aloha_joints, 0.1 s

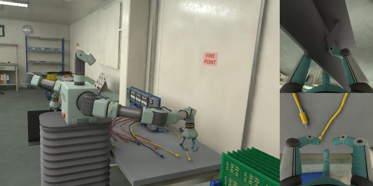R joints 83 32 -86 55 109 -102 81, 652 -325 53, 8 -11 -99, 90 -42 12, 34, tips 0 -25 133, 22 12 133, -21 12 133. L joints 78 147 -107 112 -122 67 -136, -64 678 51, -2 25 -97, 3 -97 -25, 0, tips 0 7 146, 5 -6 146, -4 -6 145. Torso joints 374. Base. Camera -244 -1412 650, 42 89 -18, 91 -42 6
[1.366, 2.563, -1.863, 1.950, -2.133, 1.177, -2.376, 0.00, 0.000, 0.007, 0.146, 0.005, -0.006, 0.146, -0.004, -0.006, 0.145, 1.440, 0.557, -1.500, 0.967, 1.896, -1.778, 1.412, 0.24, 0.000, -0.025, 0.133, 0.022, 0.012, 0.133, -0.021, 0.012, 0.133, 0.374, 0.000, 0.000, 0.000]

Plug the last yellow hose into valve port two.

[1.360, 2.568, -1.855, 1.957, -2.132, 1.179, -2.375, 0.40, 0.000, -0.031, 0.114, -0.035, 0.020, 0.097, 0.034, 0.020, 0.099, 1.366, 0.535, -1.492, 0.923, 1.819, -1.682, 1.356, 0.24, 0.000, -0.025, 0.133, 0.022, 0.012, 0.133, -0.022, 0.012, 0.133, 0.374, 0.000, 0.000, 0.000]
